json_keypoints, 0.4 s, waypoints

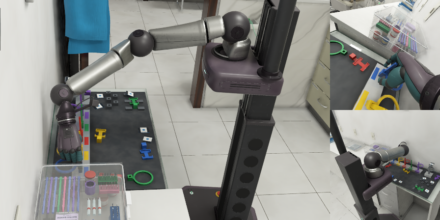R 579 347 876, -20 0 -98, -16 99 3, 25, tips 15 19 125, 15 75 125, 6 45 69, -10 40 61, -22 40 55. Base. Camera 403 1453 1812, -7 -84 -54, -100 2 9
{"arm": {"points": [602.6, 346.5, 993.5, 582.5, 324.1, 875.2, 575.1, 368.9, 876.7], "thumb": [15.2, 19.3, 124.6], "index": [14.8, 74.7, 125.4], "middle": [6.5, 44.5, 69.2], "ring": [-10.1, 40.0, 61.1], "little": [-22.0, 40.3, 55.1]}, "base": [0.0, 0.0, 0.000]}

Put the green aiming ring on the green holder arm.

{"arm": {"points": [602.5, 347.3, 994.9, 582.6, 324.5, 876.5, 575.1, 369.3, 877.9], "thumb": [15.0, 19.4, 124.6], "index": [15.3, 74.7, 125.5], "middle": [6.2, 44.1, 73.4], "ring": [-10.0, 39.9, 65.6], "little": [-21.2, 39.0, 58.6]}, "base": [0.1, 0.0, 0.000]}
